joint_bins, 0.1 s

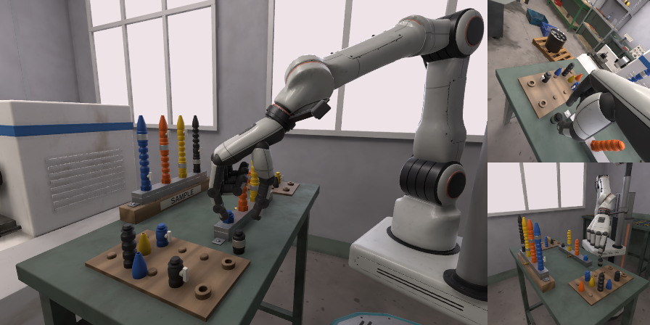R joints -68 -3 116 -27 38 18, 277 505 913, 0 0 -100, 61 79 0, 25, tips 21 34 177, 21 99 178, 9 61 105, -14 57 94, -30 56 84. Torso joints 352. Base. Camera -70 804 1108, 73 -65 -20, -66 -75 1

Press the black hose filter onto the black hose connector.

128 129 129 128 126 129 46 128 128 128 128 128 128 128 128 128 128 128 128 128 128 128 128 128 128 128
